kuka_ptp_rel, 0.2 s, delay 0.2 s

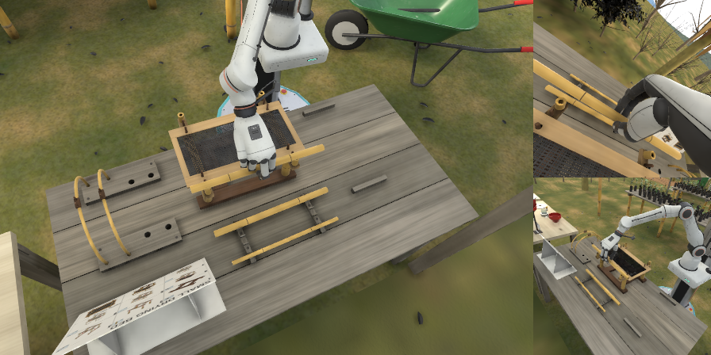R joints 33 32 83 -132 -46 131, 704 -300 258, 1 -1 -100, 100 9 1, 18, tips 21 48 176, 33 87 178, 9 87 178, -15 61 79, -31 59 72. Torso joints 504. Base. Camera 1233 -508 1189, -45 20 -87, 31 95 6

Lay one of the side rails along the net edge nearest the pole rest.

PTP_REL {A1 1.41, A2 -1.30, A3 2.32, A4 1.21, A5 0.06, A6 -2.46}
GRIP(2.8)
